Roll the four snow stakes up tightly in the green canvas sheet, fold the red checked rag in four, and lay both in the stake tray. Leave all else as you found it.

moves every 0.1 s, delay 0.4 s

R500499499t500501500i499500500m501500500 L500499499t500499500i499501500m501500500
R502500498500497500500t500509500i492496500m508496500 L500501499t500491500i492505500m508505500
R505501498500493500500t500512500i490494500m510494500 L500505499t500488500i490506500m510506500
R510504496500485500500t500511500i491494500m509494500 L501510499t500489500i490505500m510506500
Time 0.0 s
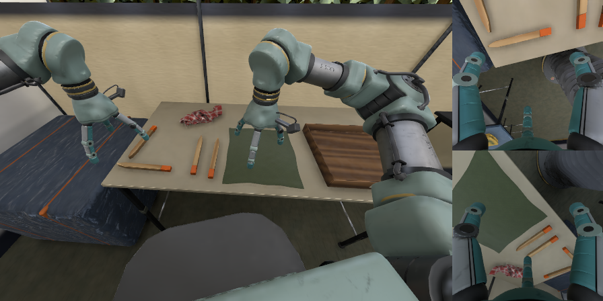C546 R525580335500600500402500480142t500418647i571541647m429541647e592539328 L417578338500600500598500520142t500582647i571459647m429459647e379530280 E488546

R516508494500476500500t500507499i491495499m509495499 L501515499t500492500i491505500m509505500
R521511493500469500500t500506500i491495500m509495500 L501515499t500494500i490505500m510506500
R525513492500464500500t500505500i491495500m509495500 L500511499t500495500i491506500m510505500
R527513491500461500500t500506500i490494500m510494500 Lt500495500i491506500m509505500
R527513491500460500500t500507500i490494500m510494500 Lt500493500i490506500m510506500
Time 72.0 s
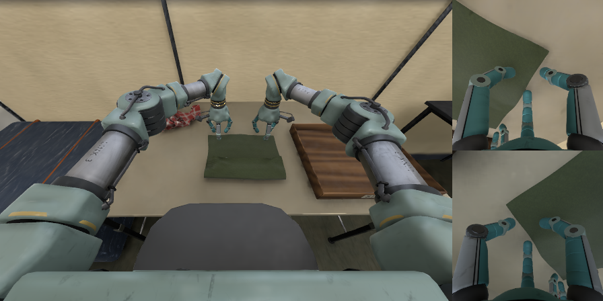C551 R547624382500600500412500452048t500468646i527516647m472516646e584560321 L494624382500600499415500552048t500532647i528484647m473484646e451556326 E500550

hold
hold
hold
hold
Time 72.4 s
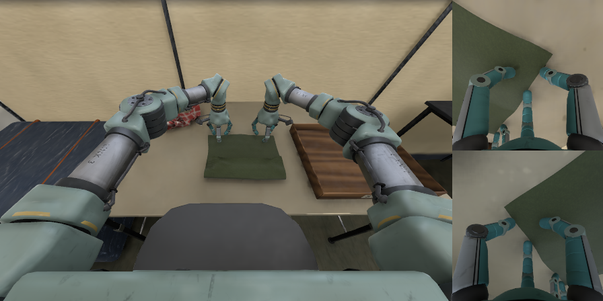C551 R547627382500600500412500452048t500468646i527516647m472516646e584562321 L494627382500600499415500552048t500532647i528484647m473484646e451557326 E500550

L499499497m500501501
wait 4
R500499499
R500500498 L499501498
R500502498
R499503498 Lm500500499
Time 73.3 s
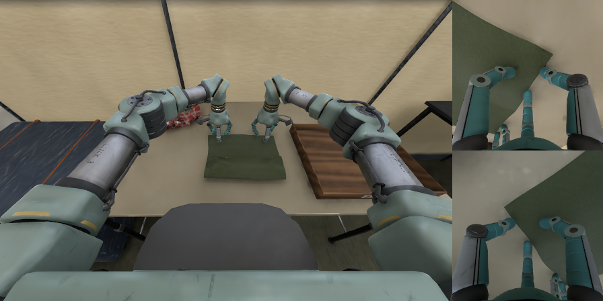C551 R547627382500600500412500452048t500468646i527516647m472516646e583562322 L494627382500600500415500552048t500532647i528484647m472484647e451557326 E500550

Rt500504500i496498500m503498500 L499502498t500495500i496503500m505503500
Lm505502500
Rt500504500m503498500 Lt500495500i496503500
Rt500504500i497498500m503498500 Lt500495500i495503500m505502500
Rt500504500i497498500m503498500 Lt500495500m504503500
Rt500504500m503498500 Lt500494500i495503500m504503500
Rt500504500i497498500m503498500 Lt500494500i495503500m504503500
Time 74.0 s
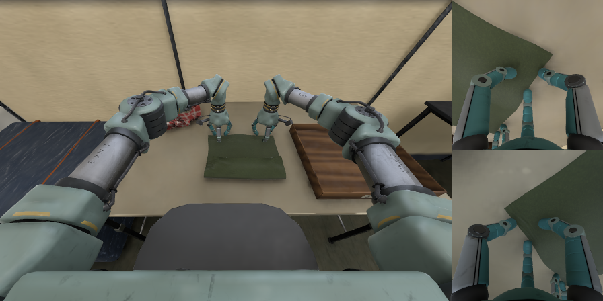C550 R547627382500600500412499452043t500471646i525515646m474515646e583562322 L494627382500600500415500552042t500528647i525485647m475486647e451558327 E500550

R500502499t500504501i497498501m503498501 Lt500494500i495503500m504503500
Rt500504501m504498501 Lt500494500i494503500m505503500
R500503499t500505500i497497501m504498500 Lt500494500i494503500m505503500
R500503499t500506499i496497500m505497499 Lt500494499i494503499m505503499
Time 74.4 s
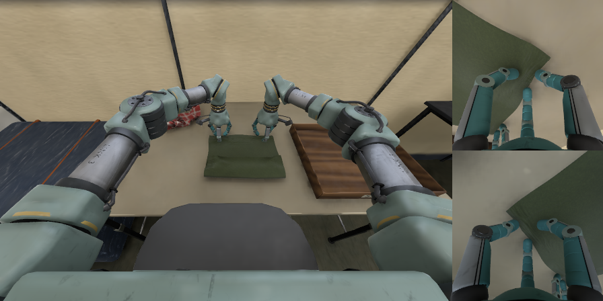C550 R547627382500600500412499452035t500475646i522514646m477513646e583562322 L494627382500600500415501552033t500522647i522487647m478487647e451558327 E500550

Rt500506500i496496500m505497500 Lt500494499i494504499m505504499
R500502499t500505500i497496500m505497500 Lt500494499i494504499m505504499
Rt500505500i497497500m504497500 Lt500495500
Rt500505500i497496500m505497500 Lt500495500i500500499m505504500
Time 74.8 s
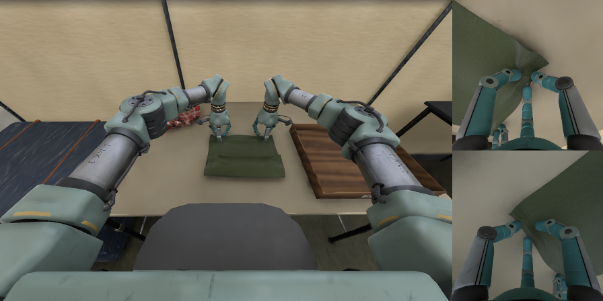C550 R547627383499600500412500452026t500481647i519512646m481511647e583562322 L494627382500600499415501552020t500514647i517490647m482489647e451558327 E500550

Rt500505500i497496500m505497500 Lt500495500m500501500
Rt500505500i497496500m505497500 Lt500494500
R501503499t500505500i497496500m505497500 Lt500494499
Rt500505500i497496500m505497500 Lt500497498i496503499m505505498
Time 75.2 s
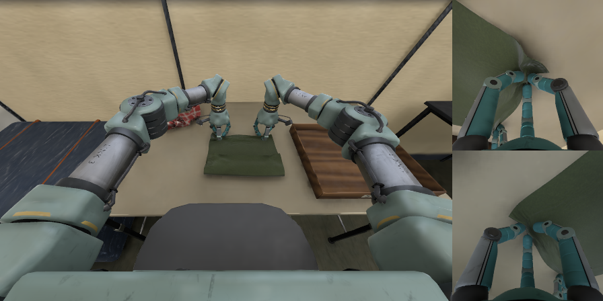C550 R546627383499600500412499452016t500487647i515510646m486508647e583562322 L494627382500600499415501552011t500508647i513493647m485490647e451558327 E500550

Rt500506500i499498500m505497500 Lt500494495i490507495m512509494
R501503499t500506499i501498500m506497499 Lt500490493i486509492m516512491
Rm507497499 Lt500489494i487508493m515511492
R500503498m507496499
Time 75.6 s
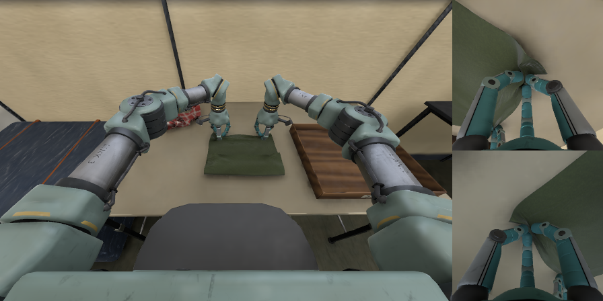C550 R546627382499600500412499452005t500493647i512509647m491505647e583562322 L494627382500600500415500552010t500504647i515491647m485489647e451557327 E500550

Rt500507496i494495497m508495495 L500502498m510505495
R500503497t500513493i488493493m513492491
Rt500516491i484491491m517489488
hold
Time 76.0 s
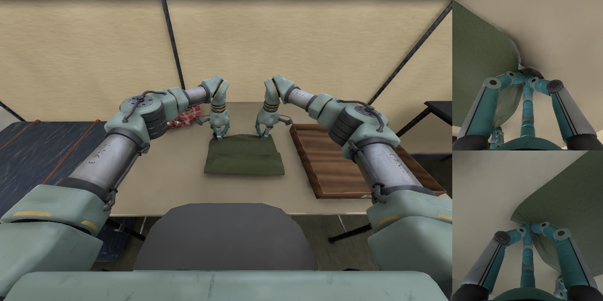C550 R547627383499600500412500452002t500495648i513508647m494505649e583562322 L494627382500600500415500552002t500503646i511492645m491496644e451558327 E500550

L499501498
hold
L499502498
hold
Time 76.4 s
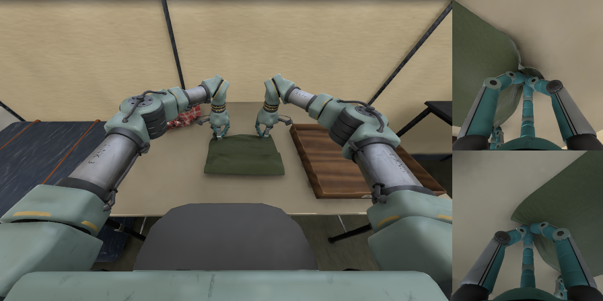C550 R547627383500600501412500452000t500496648i511507647m494505648e583562322 L494627382500600500415500552002t500502646i511492646m491496644e451558327 E500550

hold
hold
hold
hold
hold
hold
R500503498
hold
hold
hold
hold
hold
R500502498
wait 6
R500498495 L500497498
R500492492 L500491496
R500481486 L500480492
R500468480 L499467487
R499459474 L499458480
R499456469 L499455473
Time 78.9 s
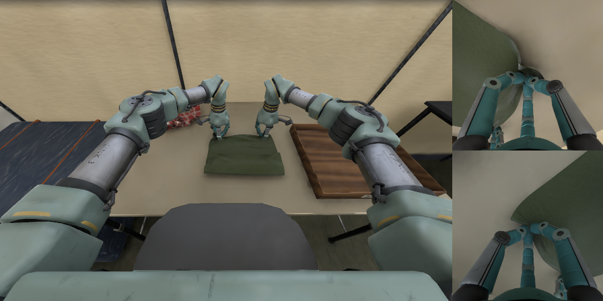C550 R547627383500600500412500452000t500496648i511507647m494505648e583562322 L494627382500600500415500552002t500502646i511492646m491496644e451558327 E500550

R499457465 L498456467
R499459461 L498458462
R499463458 L498463458
R498467455 L498468455
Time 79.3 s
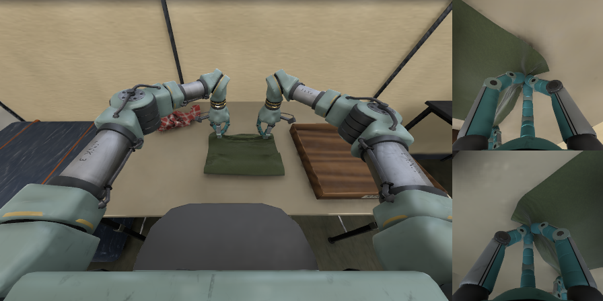C551 R547620378500600500412500452000t500496648i511507647m494505648e588558320 L494620379500600500415500552001t500503646i511492646m491496645e447553326 E500550

R498474451 L497474451
R498480448 L497480447
R498487445 L497487445
R498493444 L498493444
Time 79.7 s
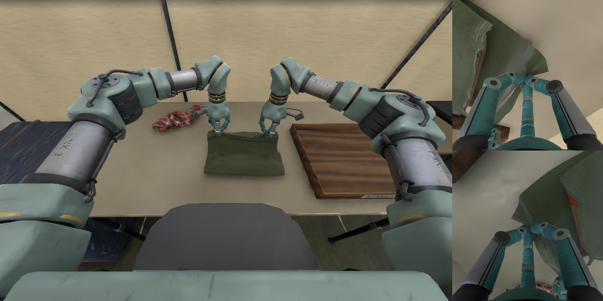C551 R547608367500600501412500452000t500496648i511507647m494505648e596552317 L494608369500600500415500552001t500503646i511492646m491495645e438544326 E500550

R498500443 L498500444
R498506444 L498506444
R498515447 L497514447
R498521452 L498522451
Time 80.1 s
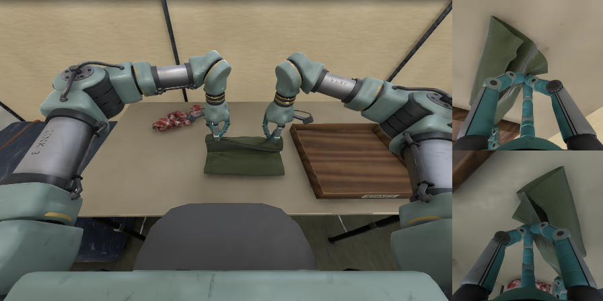C551 R546602353500600501412500452000t500496648i511507647m494505648e604549313 L493601355500600500415500552001t500503646i511492646m491495644e430540325 E500550

R498530459 L498530458
R498534465 L499535465
R499532474 L499532474
R499525482 L499526483
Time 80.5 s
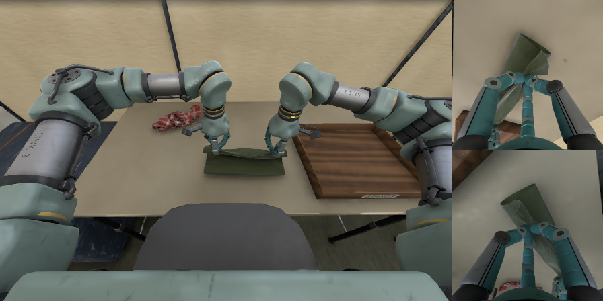C550 R546603337500600501412500452000t500496648i511507647m494505648e610551309 L493602339500600500415500552001t500503646i511492646m491495644e424542324 E500550

R499515490 L499515490
hold
L499502497
hold
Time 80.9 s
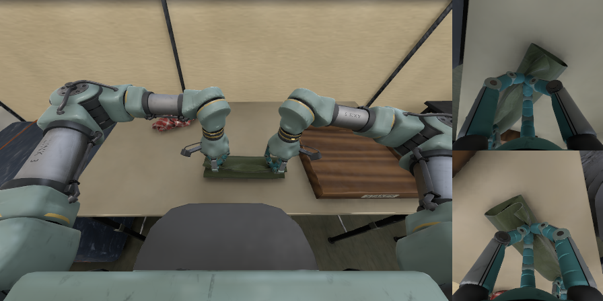C550 R545612326500600500412500452000t500496648i511507647m494505648e612558307 L493612328500600500415500552001t500503646i511492646m491495644e423549324 E500550

hold
hold
hold
hold
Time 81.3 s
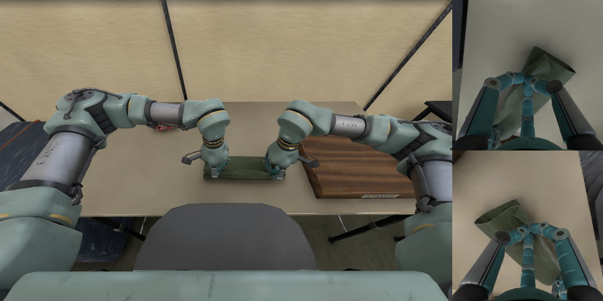C550 R545616324500600500412500452000t500496648i511507647m494505648e613561306 L493616326500600500415500552001t500503646i511492646m491495644e423552324 E500550

L499499500
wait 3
L500499499
hold
hold
Rt500511494i488492493m513491491 Lt500494495i490507494m507504495
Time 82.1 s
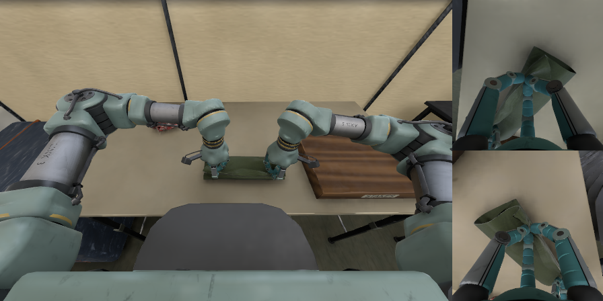C550 R545616324500600500412500452000t500496648i511507647m494505648e613561306 L493616326500600500415500552001t500503646i511492646m491495644e423553324 E500550

Rt500495498i499499497m499499496 Lt500508499i501501498m497498499
Rt500481500i512506500m484508499 Lt500522501i512494501m485491502
Rt500475500i516509500m479511499 Lt500525502i516491502m482488503
Rt500478500i515509502 Lt500521501i514492502
Ri508505501 Lt500510500m492495501
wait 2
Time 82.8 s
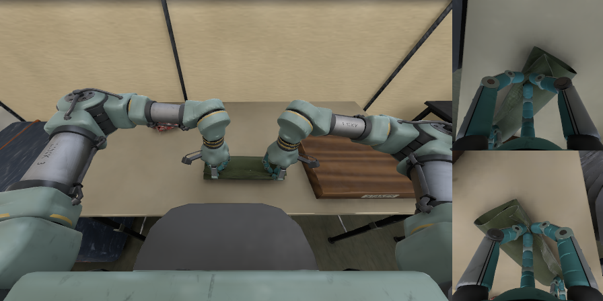C550 R545616324500600500412500452026t500480648i520511646m483510646e613561306 L493616326500600500415500552029t500522647i520488646m480489646e423553324 E500550

Ri501500500
hold
R500499497 L499499497
R500499493 L499499493
R499499488 L499499488
R499499482 L499499482
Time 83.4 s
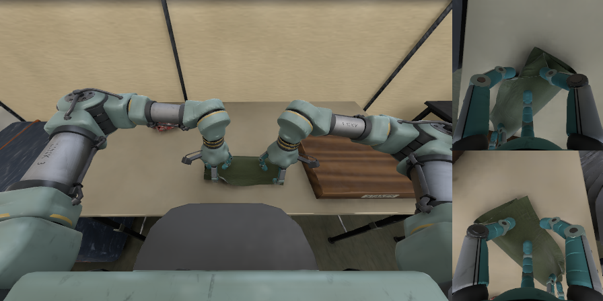C550 R545616324500600500412500452048t500468647i527516647m473516646e613561306 L493616326500600500415500552048t500532647i528484647m472484647e423553324 E500550

R498499477 L500499477
R496500475 L501499475
R492501474 L505500474
R487502475 L511502474
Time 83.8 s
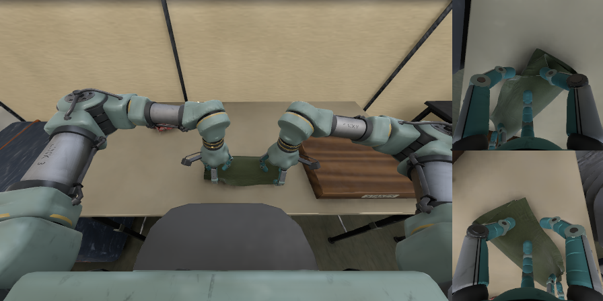C550 R545616321500600500412500452048t500468647i528516647m473516646e613562306 L493616323500600500415500552048t500532647i528484647m472484647e423553324 E500550

R484502478 L514503477
R483502482 L514503481
R487502487 L511502487
hold
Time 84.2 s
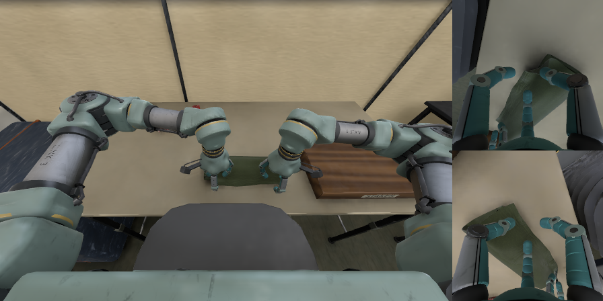C550 R544617315500600500412500452048t500468647i528516647m473516646e613563305 L493616317500600500415500552048t500532647i528484647m472484647e423554324 E500550

L503500495
R498499498
hold
hold
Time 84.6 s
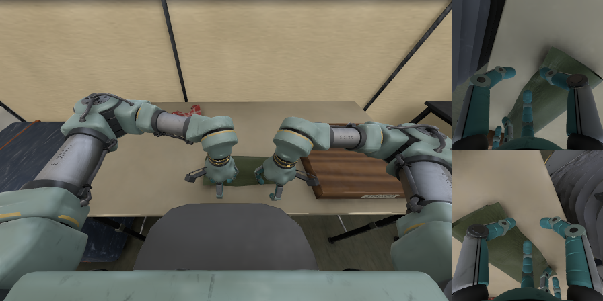C550 R540618310500600500412500452048t500468647i528516647m473516646e609565308 L497617312500600500415500552048t500532647i528484647m472484647e428556325 E500550

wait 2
R499502499499501500500 L499502499499500500500
R499506500498501500500 L499506500498500500500
R499514500495501499500 L499514500496500500500
R498519502494500499500 L499520501495500500500
R498521503494500499500 L499521502495500500500
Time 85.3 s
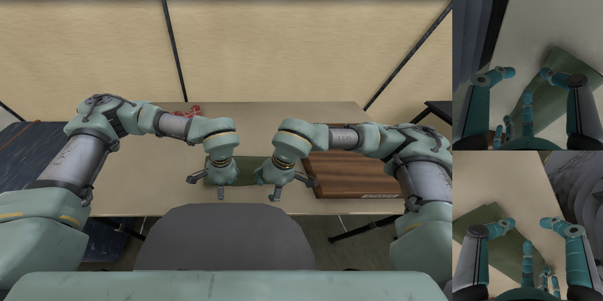C550 R539618310500600500412500452048t500468647i528516647m473516646e609565309 L498618311500600500415500552048t500532647i528484647m472484647e430556325 E500550

R499518505 L499519504496500500500
R499512509498500500500 L499512508
R500507512 L500507512
R500503515 L500503515
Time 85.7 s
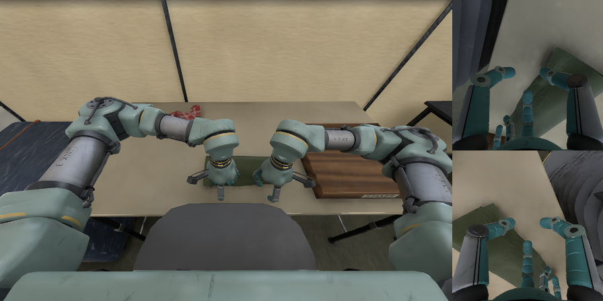C550 R539622310500600495412498453048t500468647i528516647m473516646e608569308 L498622311500600496415502552048t500532647i528484647m472484647e429560325 E500550

R500501516 L500501517
R500499517 L500500517
R500498517500500500500 L500499517
R500498514 L500499514
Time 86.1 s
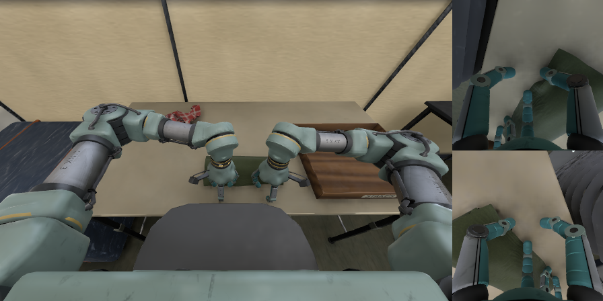C550 R539626312500600493412497453048t500468647i528516647m473516646e608570308 L498626313500600493415503552048t500532647i528484647m472484647e429562324 E500550

R500498510 L500499510
R499499506
hold
hold
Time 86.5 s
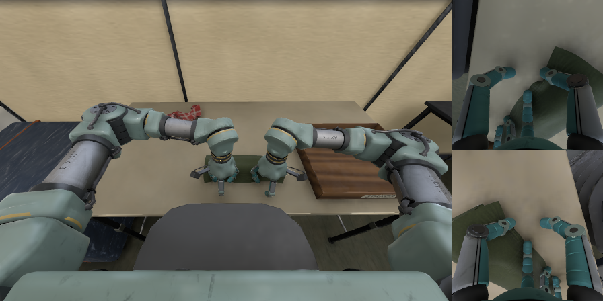C550 R539626317500600492412497453048t500468647i528516647m473516646e607570308 L498626318500600493415504552048t500532647i528484647m472484647e428562324 E500550

L499499500
hold
Lt500501500
R500498499
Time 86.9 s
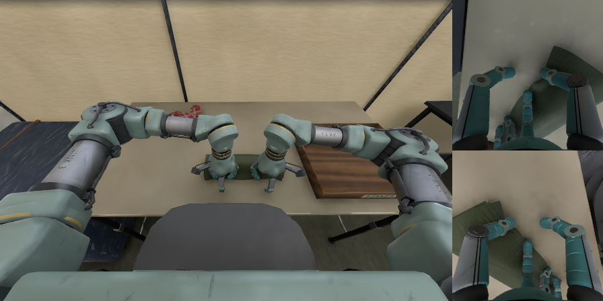C550 R539626320500600492412497453048t500468647i528516647m473516646e607569309 L498626321500600493415503552048t500532647i528484647m473484647e428561324 E500550

R500496497 L500497498
R500492495 L500493495
R500484492 L500484492
R499475490t500505500i496498500m503498500 L499475489
R499464489t500504499i495497499m503498499 L499463489
R500457490500499500500t500508497i490494496m509494497 L498455490
R504456493500494500500t500502500i498499500m502499500 L494448493
